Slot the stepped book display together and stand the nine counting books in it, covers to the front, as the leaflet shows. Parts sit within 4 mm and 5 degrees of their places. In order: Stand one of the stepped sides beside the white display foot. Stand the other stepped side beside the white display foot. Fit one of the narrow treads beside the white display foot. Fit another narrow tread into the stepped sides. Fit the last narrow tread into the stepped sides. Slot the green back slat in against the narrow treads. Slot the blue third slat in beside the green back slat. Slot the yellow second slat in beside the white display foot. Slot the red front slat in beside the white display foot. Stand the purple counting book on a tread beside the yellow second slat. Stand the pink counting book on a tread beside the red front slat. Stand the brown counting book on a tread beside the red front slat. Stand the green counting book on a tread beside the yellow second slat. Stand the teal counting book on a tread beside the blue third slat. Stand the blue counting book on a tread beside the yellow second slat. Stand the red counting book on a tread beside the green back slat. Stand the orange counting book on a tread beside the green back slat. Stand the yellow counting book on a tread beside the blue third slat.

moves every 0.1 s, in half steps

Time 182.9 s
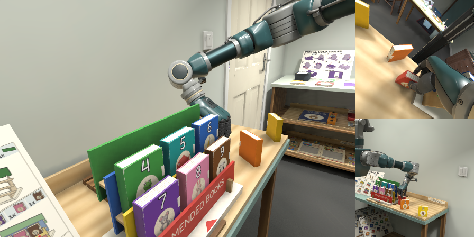C520 R524570382503600499583497444008t515530624i516564625m507543573r490540565l479539559e573491400

R499498497m500500497r500500497l501500497
R501486498500502500500t501511497i502490497m500500497r500500497l501501497
R503468497500504500500m500500497r500500497
R508444497502516501500i501490497m500500497r500500497l500500498
R514422497503532499500m500500497r500500497l500500498e537462521
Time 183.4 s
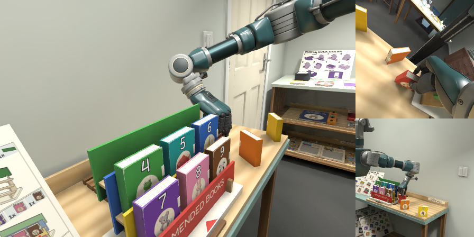C520 R525564382503600500580498440007t515531624i516563625m507544568r490540561l479540555e576489401

R522406498503548499500e556454527
R527398498503562497500m500500497r500501497l500501498e573454527
R526396495503572497500e581456524
R520398488503574497500m500500497l500501498e577458518
R508406480503574499500e573464512
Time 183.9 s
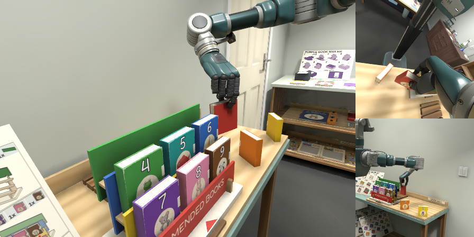C520 R531539382505600501536500407007t515531624i515563625m507544565r491541557l479541552e595477407

R495412470503574499500m500501498r499501499l500501499e558470506
R481420460503574499500
R470426451503574499500
R460432443504572501500m500501500r500502499e524464499
R449436434504572501500
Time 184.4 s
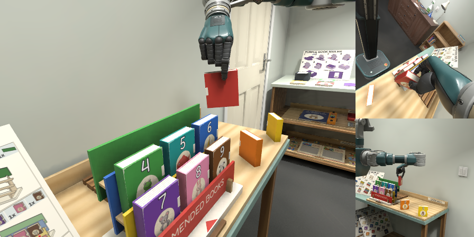C520 R525518372506600501470503405008t515531624i515563625m507545563r490542556l478542551e606468408

R440444429503572503500
R434452427501568503500
R434460429501562503500
R437468432501560503500e452444485
R440474435503558503500
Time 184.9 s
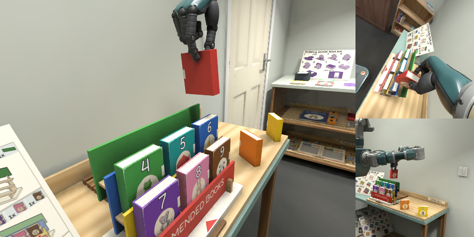C520 R508506354505600500421504438008t515531624i515563625m507545563r490543556l478542551e597456406

R443478437503558503500
R443484437503558503500
R441490438503562503500
R439496437502566505500
R440504435502570505500e402444431
